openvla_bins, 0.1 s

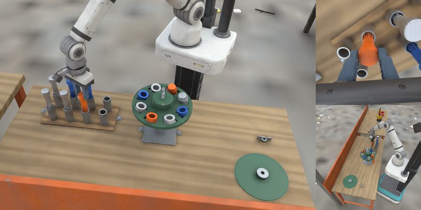R -302 -43 1163, -4 69 72, -83 -43 36, 30. Base. Camera 992, 4 -69 -72

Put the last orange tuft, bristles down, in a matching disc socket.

128 123 123 128 128 128 46 128 128 128
